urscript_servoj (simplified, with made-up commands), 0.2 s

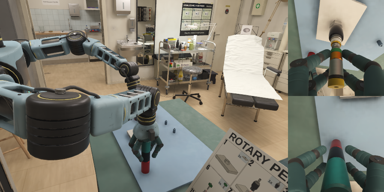R joints 102 65 -114 106 -89 76 -136, 459 -307 955, 0 0 -100, 100 -7 0, 33, tips 19 -24 131, 19 24 131, -19 24 131, -19 -24 131. L joints 102 -2 -117 65 -56 44 70, 533 -144 993, 11 -46 -88, 97 26 -1, 17, tips 19 17 131, 19 -16 131, -19 -6 130, -19 6 130. Torso joints 742. Base. Camera 221 -753 1407, 41 81 -41, 89 -45 2
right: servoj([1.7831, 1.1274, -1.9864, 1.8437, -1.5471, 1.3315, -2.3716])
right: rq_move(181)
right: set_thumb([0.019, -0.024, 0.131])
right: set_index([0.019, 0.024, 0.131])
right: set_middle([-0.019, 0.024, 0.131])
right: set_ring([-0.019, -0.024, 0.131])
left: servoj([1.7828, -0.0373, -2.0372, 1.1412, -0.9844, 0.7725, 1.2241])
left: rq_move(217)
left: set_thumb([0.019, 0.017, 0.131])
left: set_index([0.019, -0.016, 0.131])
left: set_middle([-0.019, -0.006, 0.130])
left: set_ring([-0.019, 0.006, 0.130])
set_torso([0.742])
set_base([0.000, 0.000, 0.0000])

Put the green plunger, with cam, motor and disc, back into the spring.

right: servoj([1.7825, 1.1288, -1.9866, 1.8457, -1.5488, 1.3289, -2.3705])
right: rq_move(201)
right: set_thumb([0.019, -0.019, 0.131])
right: set_index([0.019, 0.019, 0.131])
right: set_middle([-0.019, 0.019, 0.131])
right: set_ring([-0.019, -0.019, 0.131])
left: servoj([1.7796, -0.0421, -2.0373, 1.1350, -0.9844, 0.7729, 1.2233])
left: rq_move(251)
left: set_thumb([0.019, 0.015, 0.130])
left: set_index([0.019, -0.013, 0.131])
left: set_middle([-0.019, -0.004, 0.130])
left: set_ring([-0.019, 0.004, 0.130])
